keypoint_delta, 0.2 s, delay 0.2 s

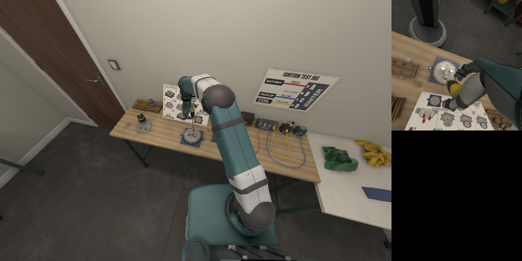R -22 648 625, 38 80 47, -50 60 -62, 66, tips 15 6 124, 24 87 126, 7 88 126. Base. Head 1 54. Camera 925, 0 81 59, 100 0 0

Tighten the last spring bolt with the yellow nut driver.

R550500484358497551451502513t499499500i500500499m500500500 B500500500 E499500
